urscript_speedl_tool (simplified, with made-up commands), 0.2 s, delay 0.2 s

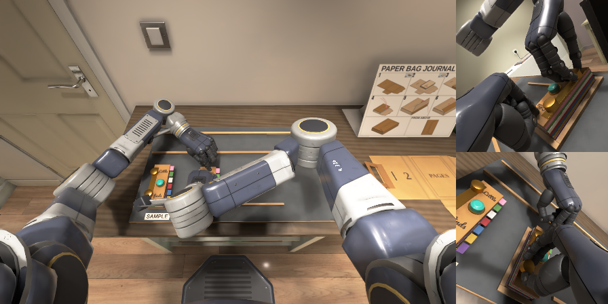R -85 521 217, -1 100 0, -1 0 100, 16, tips 14 30 124, 24 61 125, 6 61 125, -10 42 56, -22 42 51. L -65 532 320, 36 86 -35, -71 50 49, 0, tips 21 -44 81, 17 -51 125, 6 -44 74, -10 -40 66, -22 -39 59. Base. Head 0 54. Camera 1478, 0 81 58, 100 0 0

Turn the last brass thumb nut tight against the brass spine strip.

right: speedl(in_tool([0.000, 0.000, 0.000, 0.00, 0.00, 0.00]), a=5)
right: rq_move(252)
right: set_thumb([0.000, 0.000, 0.000])
right: set_index([0.000, 0.000, 0.000])
right: set_middle([0.000, 0.000, 0.000])
right: set_ring([0.000, 0.000, 0.000])
right: set_little([0.000, 0.000, 0.000])
left: speedl(in_tool([0.000, 0.000, 0.000, 0.00, 0.00, 0.00]), a=5)
left: rq_move(255)
left: set_thumb([0.000, 0.000, 0.000])
left: set_index([0.000, 0.000, 0.000])
left: set_middle([0.000, 0.000, 0.000])
left: set_ring([0.000, 0.000, 0.000])
left: set_little([0.000, 0.000, 0.000])
set_base([0.000, 0.000, 0.00])
set_head([0.00, 0.00])
